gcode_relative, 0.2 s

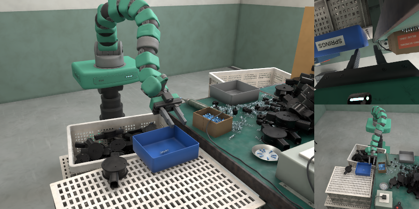R 794 -9 35, 92 0 -40, 0 100 0, 40. Camera 1513 -467 473, -81 43 -40, 46 89 0

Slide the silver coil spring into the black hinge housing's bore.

G91 G1 X0.6 Y-2.5 Z17.5 A1.0 B5.7 C-4.8 S40.3
